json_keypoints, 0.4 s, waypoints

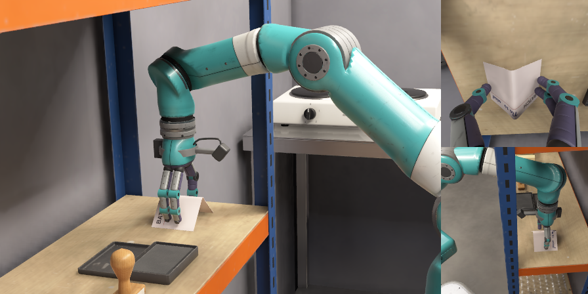R 337 -394 972, 0 1 -100, 71 70 1, 69, tips 0 -44 122, 10 41 123, -10 38 123. Camera 758 716 1380, -40 -88 -25, -91 42 -4
{"arm": {"points": [336.8, -394.7, 1092.1, 305.5, -425.1, 971.8, 369.0, -362.5, 972.4], "thumb": [0.0, -43.9, 122.4], "index": [9.7, 41.0, 123.3], "middle": [-9.7, 38.3, 122.9]}}

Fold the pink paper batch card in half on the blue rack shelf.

{"arm": {"points": [336.8, -394.8, 1093.0, 310.0, -420.7, 972.7, 364.4, -367.1, 973.3], "thumb": [0.0, -38.7, 122.4], "index": [9.7, 33.1, 123.2], "middle": [-9.7, 30.3, 122.9]}}
